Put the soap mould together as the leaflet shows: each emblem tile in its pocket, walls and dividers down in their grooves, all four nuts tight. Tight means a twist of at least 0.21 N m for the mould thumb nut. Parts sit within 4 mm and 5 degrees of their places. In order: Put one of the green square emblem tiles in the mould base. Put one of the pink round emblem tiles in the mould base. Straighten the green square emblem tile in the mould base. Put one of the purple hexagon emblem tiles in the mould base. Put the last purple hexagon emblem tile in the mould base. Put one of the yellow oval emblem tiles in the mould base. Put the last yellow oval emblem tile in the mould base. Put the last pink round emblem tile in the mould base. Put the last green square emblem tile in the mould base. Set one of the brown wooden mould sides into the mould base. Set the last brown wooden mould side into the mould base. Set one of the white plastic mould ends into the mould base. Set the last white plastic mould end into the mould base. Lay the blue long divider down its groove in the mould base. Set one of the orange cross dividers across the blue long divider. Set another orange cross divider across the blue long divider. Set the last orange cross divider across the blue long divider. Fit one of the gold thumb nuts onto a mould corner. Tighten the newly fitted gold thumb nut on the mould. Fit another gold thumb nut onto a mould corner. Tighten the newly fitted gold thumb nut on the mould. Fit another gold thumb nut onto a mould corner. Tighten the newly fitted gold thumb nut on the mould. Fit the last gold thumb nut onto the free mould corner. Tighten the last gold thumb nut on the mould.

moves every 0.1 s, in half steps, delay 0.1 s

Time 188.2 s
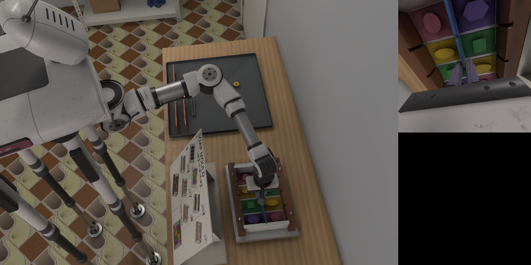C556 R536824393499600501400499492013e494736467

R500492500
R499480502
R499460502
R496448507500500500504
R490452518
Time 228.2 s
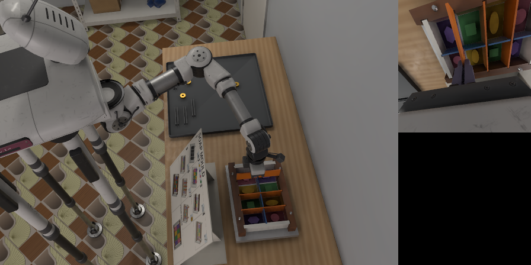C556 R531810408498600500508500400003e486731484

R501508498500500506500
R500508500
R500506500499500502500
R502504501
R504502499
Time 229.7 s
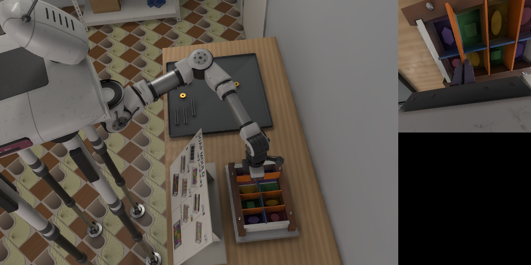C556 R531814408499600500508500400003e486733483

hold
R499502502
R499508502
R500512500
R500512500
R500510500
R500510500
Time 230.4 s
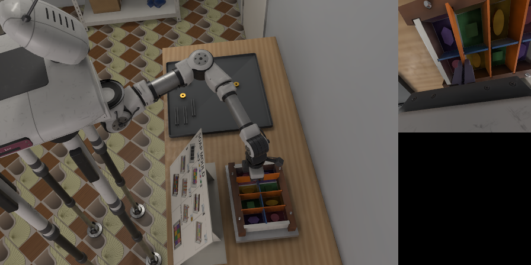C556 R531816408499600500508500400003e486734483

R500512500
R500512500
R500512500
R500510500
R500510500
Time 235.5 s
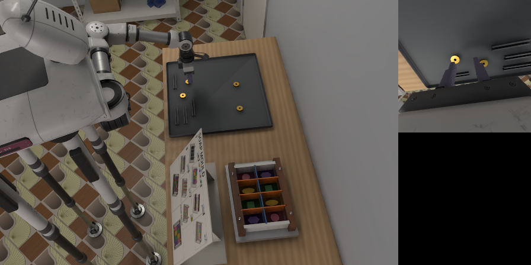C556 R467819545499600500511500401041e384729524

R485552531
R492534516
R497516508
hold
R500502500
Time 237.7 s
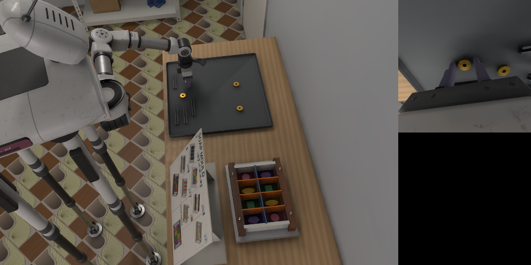C556 R464833551499600500513500401041e385738525

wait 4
R500500500500500500493
hold
hold
R500492500
R501482498
R502462494
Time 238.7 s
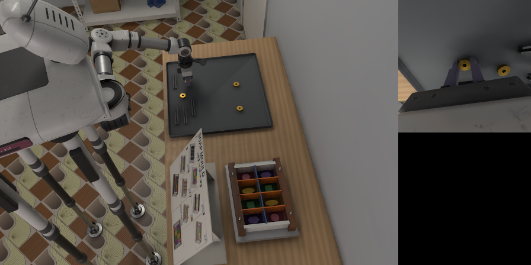C556 R464833551499600500513500401026e385738525

R506442489
R515426475498498499500
R526424456498496499500
R539436435500494500500
R549456419500494500500e523476501
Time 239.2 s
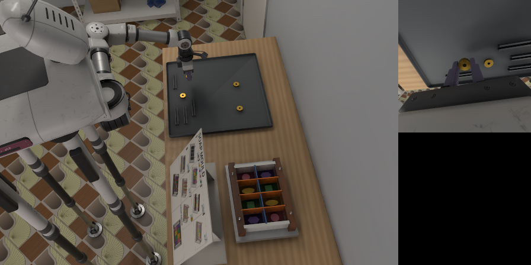C556 R467817545500600500514500401026e384728524

R553478412500494500500
R554492409500492500500
R554498404498492499500
R552500404498492499500
R550500403498492499500
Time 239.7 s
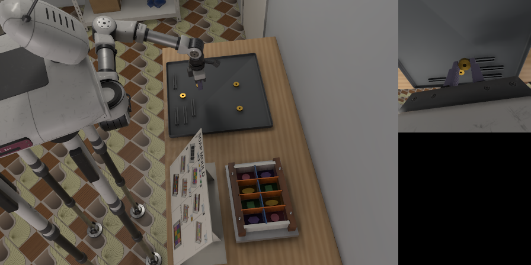C556 R481811522500600500521500402026e395724525

R550500403500492500500
R546500402500492500500
R545500399498494499500
R543500398498494499500
R541500400500492500500
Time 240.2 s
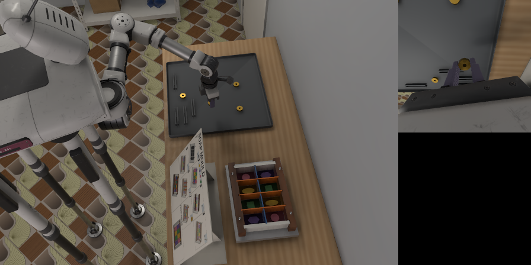C556 R493811495499600500528500404026e413723526

R537500398500492500500
R535500396498492499500
R534500395498492499500
R531500396500492500500
R529500396500492500500e588510466
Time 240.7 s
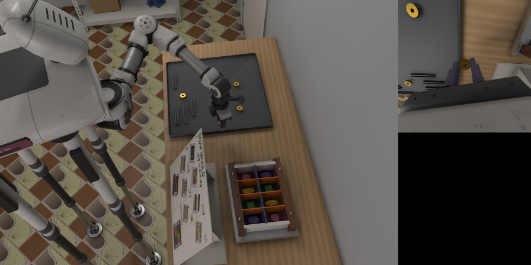C556 R503811468499600500535500406026e436723521

R526500393498492499500e588514460
R523500394498494499500e585510455
R522498393501494498500e583504450
R520498393500492500500
R518500392498492499500
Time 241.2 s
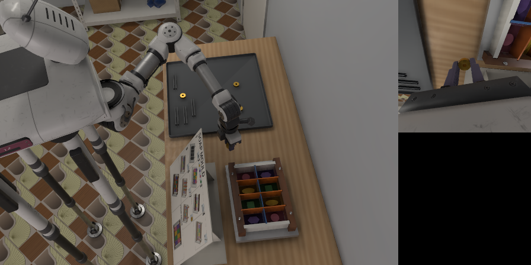C556 R510811439499600501541501409026e460725510

R516500391498492499500
R511500392500492500500
R510498391500492500500
R510498391498492499500
R508498391498492499500
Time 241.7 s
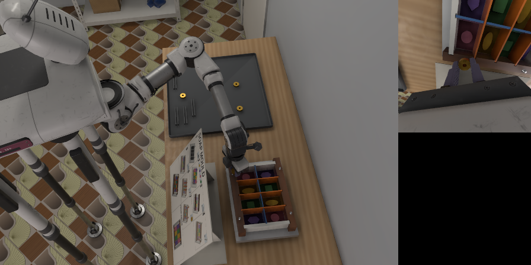C556 R513811410499600501548501412026e480727490

R505500392498494499500
R502500395500494500500
R501500399500492500500
R501500411
R502500427498496499500
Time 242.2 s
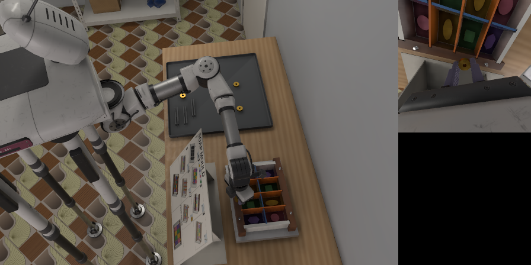C556 R515811382499600501554501416026e493729466

R502500446498496499500
R500504462499496497500
R501510479
R501512492500500500500
R501508498
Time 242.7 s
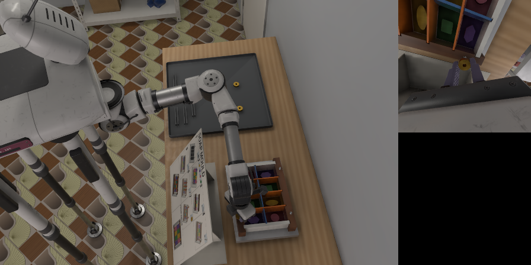C556 R515812368500600500557500418026e497731454

hold
hold
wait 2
R499504502
R501506503
R501510503
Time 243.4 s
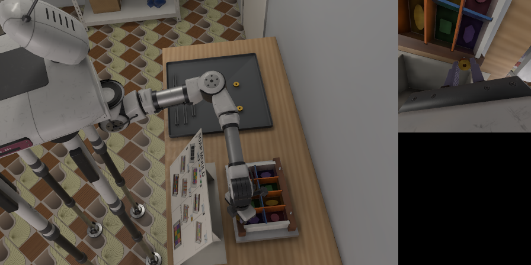C556 R515813368500600500557500418026e497732454

R502510501
R500510500
R500508500
R500506500
R500504500
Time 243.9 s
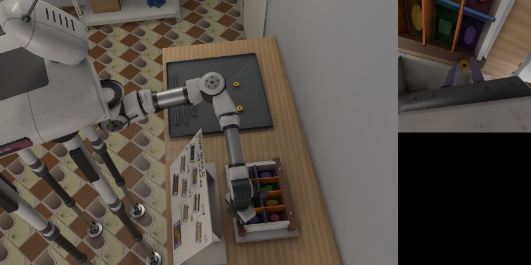C556 R515816369499600500557501418026e497733454

R500502500
hold
hold
R500502500502524501500
R500502500502550501500
R500502500500574500500
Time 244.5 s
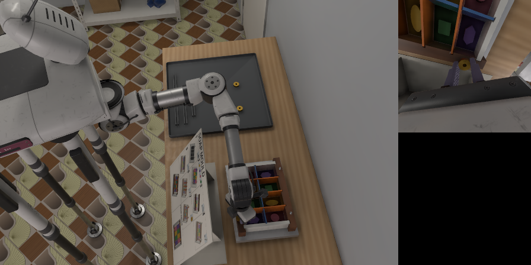C556 R515816369499600500555501417026e497734454

R500502500500590500500
R500502500500598500500
R500502500501600498500
R500502500501600498500
R500502500503598499500
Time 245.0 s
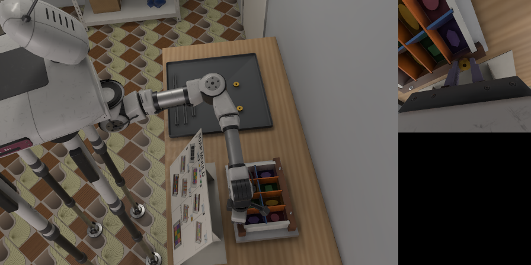C556 R515816369500600501473501404025e497735454

R500502500503598499500
R500502500502598501500
R500502500502600501500
R500502500501600498500
R500502500501598498500
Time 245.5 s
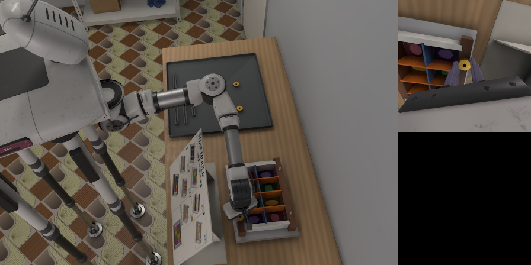C556 R515816369500600500407500463025e497736455

R500502500503596499500
R500502500503582499500
R500502500501560498515
R500502500501510498510
R500502500500462500500
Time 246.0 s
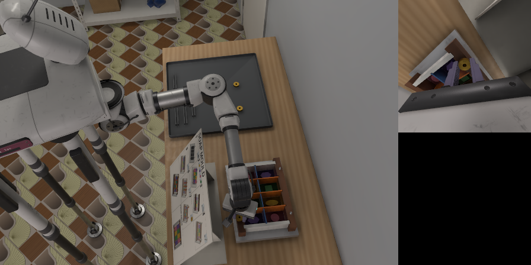C556 R515816369500600500408500539025e497737455

R500502500500424500500
R500500500500404500500
R500500500500398500500e500500500
R500500500498398499500
R500500500498398499500
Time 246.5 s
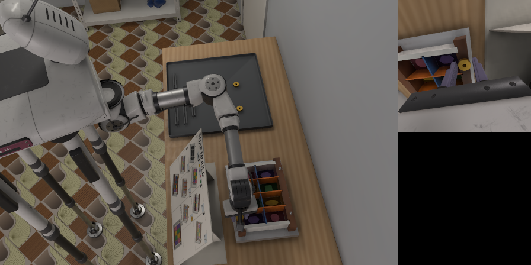C556 R515817369500600501403500475035e497736455

R500500500500398500500
R500500500500398500500
R500500500500398500500
R500500500500398500500
R500500500499398502500
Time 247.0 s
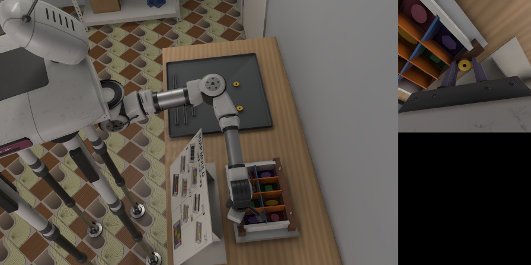C556 R515817369500600501464501407035e497735454

R500500500497396501500
R500500500498396499500
R500500500500398500500
R500500500499398502500
R500500500499398502500
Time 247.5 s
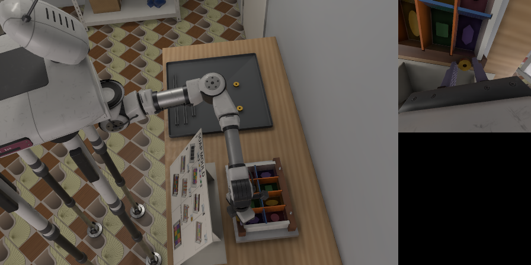C556 R515817369499600500556501417035e497734454

R500500500500400500484e500500500
R501500498500414500500
R500500500500434500500
R500500500500464500500
R500500500500488500500
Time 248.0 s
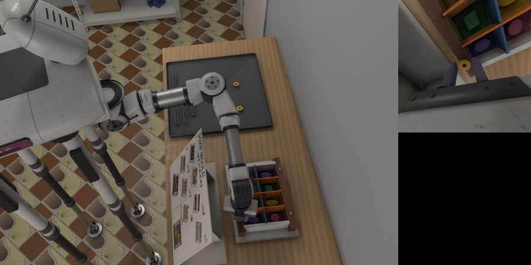C556 R515817368499600500599501485033e497733454

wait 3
R500500500500500500490
hold
hold
R500500500500526500500
R500500500500554500500
R500500500500578500500
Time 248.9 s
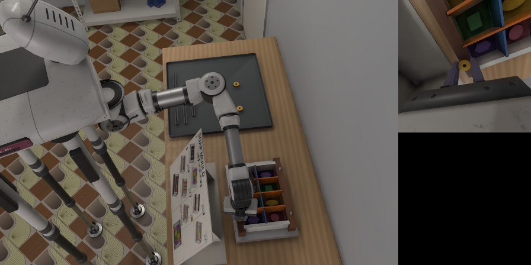C556 R515817369499600500599501483026e497733454

R500500500500592500500
R500500500501600498500
R500500500501602498500
R500500500501602498500
R500500500501602498500
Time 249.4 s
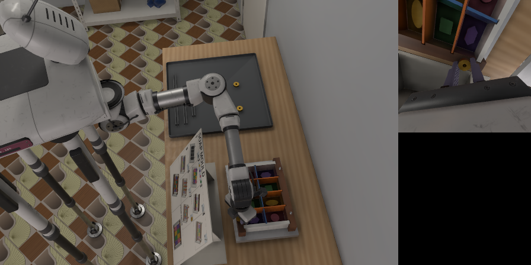C556 R515817369499600500553501415026e497735454

R500500500501604498500
R500500500501604498500
R500500500503602499500
R500500500503602499500
R500500500502602501500
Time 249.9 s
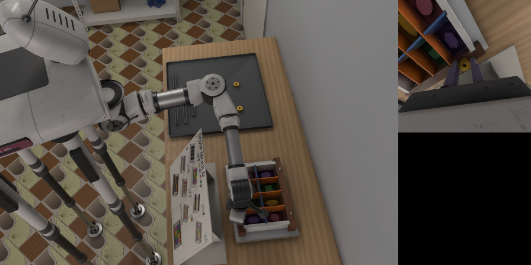C556 R515817369500600501462501408026e497736454

R500500500503604499500
R500500500503604499500
R500500500501602498500
R500500500501602498500
R500500500503600499500
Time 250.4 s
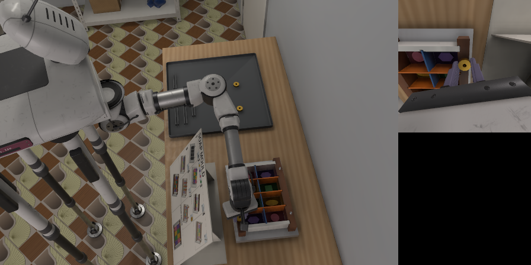C556 R515817369500600500402500478026e497737455

R500500500501586498500
R500500500501562498514
R500500500501512498508
R500500500501462498500
R500500500501426498500
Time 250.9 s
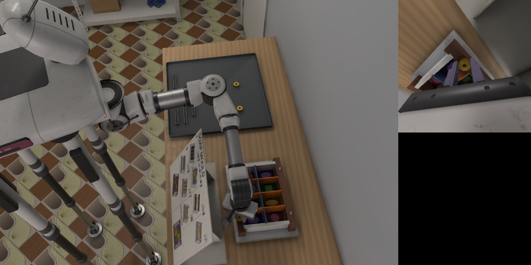C556 R515817369500600500407500538026e497737455

R500500500498406499500
R500500500498398499500
R500500500500396500500
R500500500500398500500
R500500500500398500500
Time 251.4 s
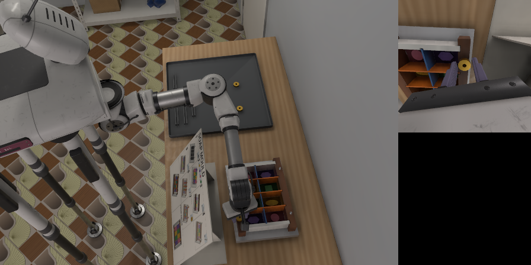C556 R515817369501600501410501457034e497736454

R500500500500398500500e501502498
R500500500498398499500
R500500500498398499500
R500500500499396502500
R500500500499396502500
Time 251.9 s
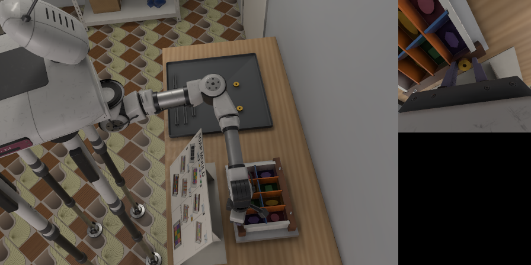C556 R515817369500600501483501401034e497736454

R500500500500398500500
R500500500500398500500
R500500500498398499500
R500500500498398499500
R500500500499400502484
